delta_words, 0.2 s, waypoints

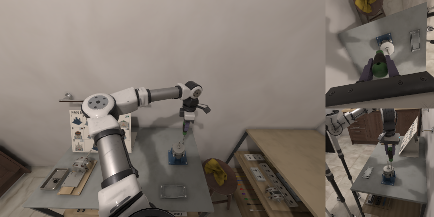R 131 437 438, 0 100 0, -9 0 -100, 31. Base. Camera 707, 0 58 81, 100 0 0

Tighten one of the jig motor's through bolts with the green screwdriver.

R right 1 down 4 near 1 ccw 12 close 10 B500500500
